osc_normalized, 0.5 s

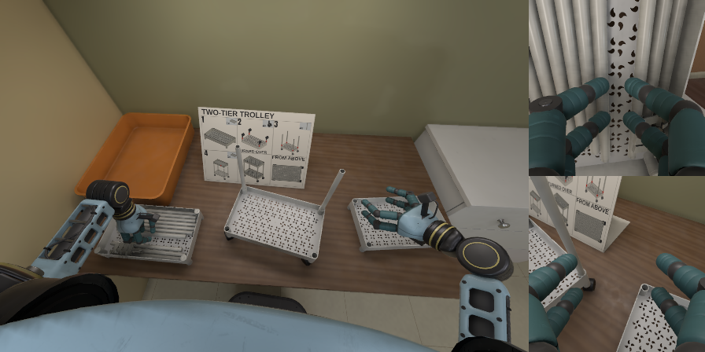R 417 -260 244, 71 49 -50, 57 -82 1, 70, tips 19 -43 131, 19 43 131, -19 43 131, -19 -43 131. L 291 434 70, -14 -1 -99, -99 -6 14, 13, tips 19 14 131, 19 -15 131, -19 -14 131, -19 14 131. Base. Head 8 56. Camera 122 11 750, 55 8 -83, 14 -99 0

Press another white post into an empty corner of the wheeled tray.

[0.001, -0.001, -0.001, 0.000, 0.000, 0.000, -0.25, 0.000, 0.000, 0.000, 0.000, 0.000, 0.000, 0.000, 0.000, 0.000, 0.000, 0.000, 0.000, -0.008, -0.002, -0.083, 0.000, 0.000, 0.000, 0.77, 0.000, 0.000, 0.000, 0.000, 0.000, 0.000, 0.000, 0.000, 0.000, 0.000, 0.000, 0.000, 0.000, 0.000, 0.000, 0.000, 0.000]
